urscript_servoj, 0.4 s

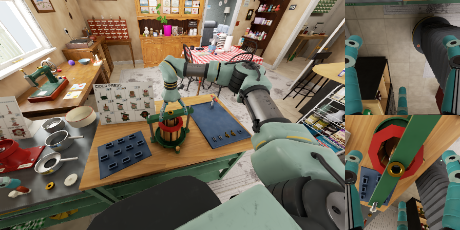R joints 97 35 -96 88 -119 109 19, 545 -184 253, -3 -2 -100, -100 3 2, 142, tips 0 -82 147, 71 41 147, -71 40 147. L joints 102 78 -68 133 -125 149 -70, 292 383 364, 0 0 -100, 36 -93 0, 142, tips 0 82 147, 71 -41 147, -71 -41 147. Torso joints 429. Base. Head -22 43. Camera 103 -8 672, 68 -28 -68, -37 -93 2
servoj([1.6951, 0.6099, -1.6688, 1.5386, -2.0684, 1.9050, 0.3382]) # right
rq_move(0) # right
set_thumb([0.000, -0.082, 0.147]) # right
set_index([0.071, 0.041, 0.147]) # right
set_middle([-0.071, 0.040, 0.147]) # right
servoj([1.7881, 1.3549, -1.1914, 2.3141, -2.1877, 2.6016, -1.2170]) # left
rq_move(0) # left
set_thumb([0.000, 0.082, 0.147]) # left
set_index([0.071, -0.041, 0.147]) # left
set_middle([-0.071, -0.041, 0.147]) # left
set_torso([0.429])
set_base([0.000, 0.000, 0.0000])
set_head([-0.3773, 0.7532])

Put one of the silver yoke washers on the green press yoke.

servoj([1.7924, 0.7433, -1.7120, 1.6262, -2.0215, 1.9375, 0.0543]) # right
rq_move(53) # right
set_thumb([0.000, -0.065, 0.146]) # right
set_index([0.054, 0.031, 0.146]) # right
set_middle([-0.054, 0.031, 0.146]) # right
servoj([1.7891, 1.3541, -1.1899, 2.3166, -2.1861, 2.6030, -1.2143]) # left
set_base([0.000, 0.000, 0.0003])
